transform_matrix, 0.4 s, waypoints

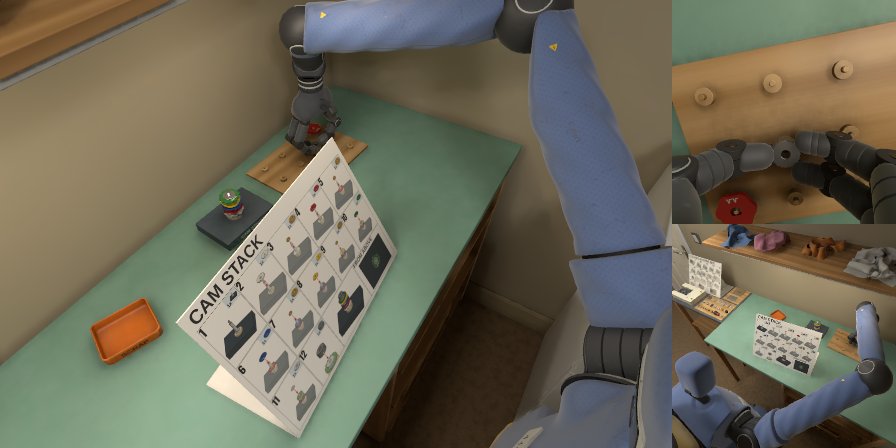R 884 -419 26, -1 0 -100, 20 98 0, 16, tips 0 -21 158, 15 19 160, -15 18 160. Base. Camera 245 228 738, 44 -49 -75, -77 -64 -3
matrix: -0.981 0.196 -0.007 0.884 0.196 0.981 0.003 -0.419 0.007 0.002 -1.000 0.026; gripper: 0.016; thumb: 0.000 -0.021 0.158; index: 0.015 0.019 0.160; middle: -0.015 0.018 0.160
base: 0.000 0.000 0.000

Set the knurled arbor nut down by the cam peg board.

matrix: -0.981 0.196 -0.007 0.884 0.196 0.981 0.003 -0.419 0.007 0.002 -1.000 0.021; gripper: 0.002; thumb: 0.000 -0.016 0.157; index: 0.015 0.013 0.156; middle: -0.015 0.013 0.157
